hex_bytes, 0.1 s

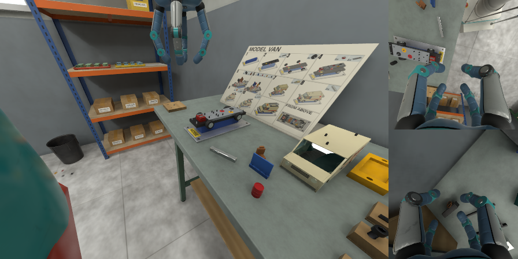R 760 195 -190, 33 93 18, -82 38 -43, 46, tips 0 -40 123, 26 0 125, 0 19 120, -55 0 124. L -25 15 303, 0 100 0, -5 0 -100, 44, tips 0 29 123, 29 0 123, 0 -28 123, -29 0 123. Base. Head 42 32. Camera 254, 0 53 85, 100 0 0

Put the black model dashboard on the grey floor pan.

800800800800800800C108008008007EF8007FA8007C27CE800800800800800800800800800A6B800800800800800800800800800800800800800800800800800
